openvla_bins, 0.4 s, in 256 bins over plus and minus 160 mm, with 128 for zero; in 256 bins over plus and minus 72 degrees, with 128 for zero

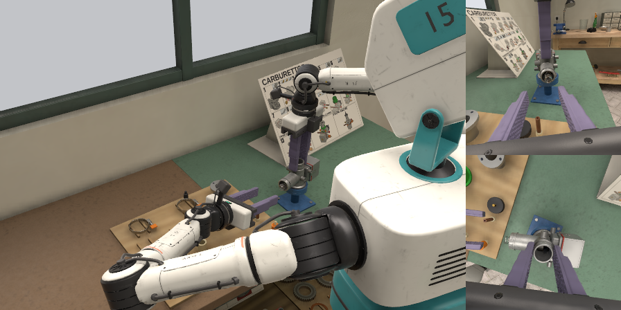R 184 22 1366, -1 83 56, 66 -41 63, 34. L 84 112 1308, 64 -18 75, 76 29 -58, 55. Base. Camera 914, 1 -83 -55

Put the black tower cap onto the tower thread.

128 128 128 128 128 128 98 92 135 117 97 116 136 112 128 128 128
